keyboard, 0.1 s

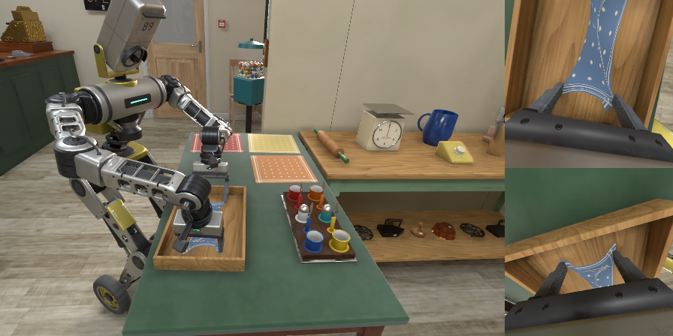R -107 522 545, 1 97 26, -100 0 4, 85. L -118 521 766, 0 95 -32, -100 0 -1, 91. Base. Camera 543, 2 46 89, 100 -4 0

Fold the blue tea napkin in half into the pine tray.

R> f1 w2 L> r1 s1
